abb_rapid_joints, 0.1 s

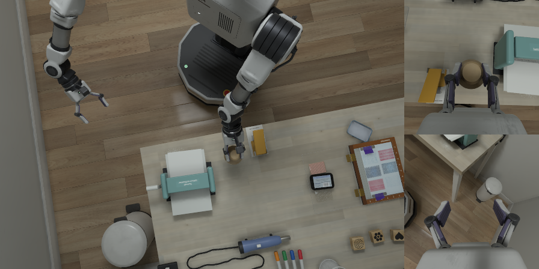R joints 130 11 83 61 -51 36, 690 -179 135, 30 72 -62, 94 -12 32, 88. L joints 153 0 130 72 30 147, 526 352 137, 47 49 -73, 71 -70 -1, 41. Torso joints 504. Camera 628 264 1246, -9 -5 -99, -56 83 1
T_ROB_R: MoveAbsJ [129.7,11.4,83.1,60.7,-50.8,36.3], vmax, fine, tool0;
T_ROB_R: g_MoveTo 88.5;
T_ROB_L: MoveAbsJ [152.7,-0.4,130.0,72.2,30.4,147.3], vmax, fine, tool0;
T_ROB_L: g_MoveTo 41.3;
Set_torso [503.8];

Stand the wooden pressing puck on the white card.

T_ROB_R: MoveAbsJ [128.2,4.9,81.4,68.7,-50.2,25.5], vmax, fine, tool0;
T_ROB_R: g_MoveTo 86.8;
T_ROB_L: MoveAbsJ [154.0,-8.6,131.9,59.0,22.0,158.7], vmax, fine, tool0;
T_ROB_L: g_MoveTo 31.6;
